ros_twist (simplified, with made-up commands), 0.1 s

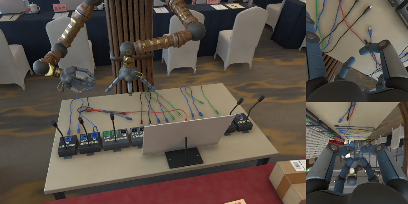R 535 -315 219, -1 88 -48, -71 34 62, 38, tips 0 -29 179, 29 0 179, 0 29 179, -29 0 178. L 574 -87 155, 0 0 -100, 99 -11 0, 24, tips 0 22 163, 144 0 160, 0 -22 163, -144 0 160. Base. Camera 1768 -179 965, -79 15 -60, 19 98 0

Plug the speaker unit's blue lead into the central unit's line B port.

right_twist: {linear: {x: -0.001, y: 0.005, z: 0.002}, angular: {x: 0.00, y: 0.00, z: 0.00}}
right_gripper: {position: 0.038}
right_thumb: {thumb_x: 0.000, thumb_y: 0.000, thumb_z: 0.000}
right_index: {index_x: 0.000, index_y: 0.000, index_z: 0.000}
right_middle: {middle_x: 0.000, middle_y: 0.000, middle_z: 0.000}
right_ring: {ring_x: 0.000, ring_y: 0.000, ring_z: 0.000}
left_twist: {linear: {x: 0.038, y: 0.003, z: -0.158}, angular: {x: 0.00, y: 0.00, z: 0.00}}
left_gripper: {position: 0.024}
left_thumb: {thumb_x: 0.000, thumb_y: 0.000, thumb_z: 0.000}
left_index: {index_x: 0.000, index_y: 0.000, index_z: 0.000}
left_middle: {middle_x: 0.000, middle_y: 0.000, middle_z: 0.000}
left_ring: {ring_x: 0.000, ring_y: 0.000, ring_z: 0.000}
cmd_vel: {linear: {x: 0.000, y: 0.000}, angular: {z: 0.00}}
